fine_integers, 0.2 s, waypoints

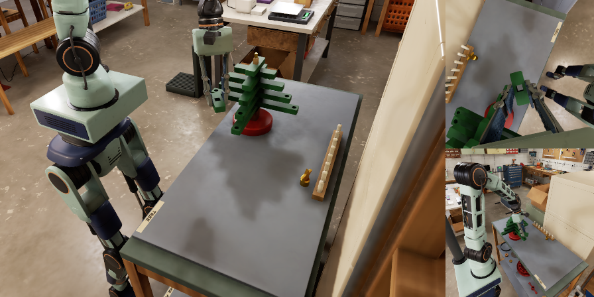R 389 108 219, 17 -22 -96, -79 -62 0, 29. Base. Camera 750 -615 707, -33 69 -64, 91 42 -1
38942,10778,21922,26932,-13069,3860,2926,0,0,0

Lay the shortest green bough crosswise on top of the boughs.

39700,14113,24922,28104,-10865,4027,2100,5,21,0
